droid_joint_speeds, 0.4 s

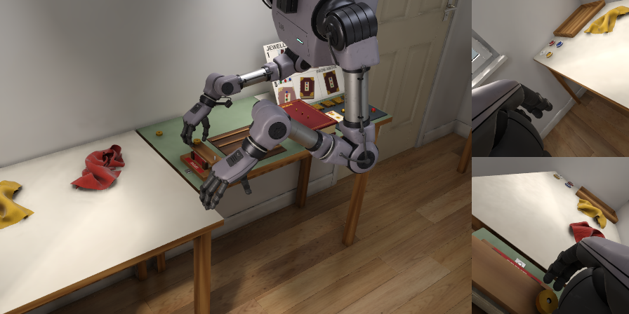R joints -34 13 116 25 -46 -18, 280 -280 79, 0 6 -100, 95 31 2, 45, tips 15 17 124, 23 77 126, 5 77 125, -11 40 66, -27 37 59. L joints -14 9 138 5 -87 6, 370 291 272, 0 0 -100, -100 0 0, 96, tips 15 12 123, 26 -105 124, 5 -106 125, -16 -106 122, -40 -102 103. Torso joints 712. Base. Camera 716 1214 1039, -31 -78 -55, -94 34 4

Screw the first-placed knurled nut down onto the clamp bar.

[0.02, -0.09, 0.00, -0.16, -0.06, -0.02, 0.53, 0.000, 0.000, 0.000, 0.000, 0.000, 0.000, 0.000, 0.000, 0.000, 0.000, 0.000, 0.000, 0.000, 0.000, 0.000, 0.00, 0.01, 0.00, 0.00, 0.00, 0.00, 0.00, 0.000, 0.000, 0.000, 0.000, 0.000, 0.000, 0.000, 0.000, 0.000, 0.000, 0.000, 0.000, 0.000, 0.000, 0.000, 0.000, 0.000, 0.000, 0.000]
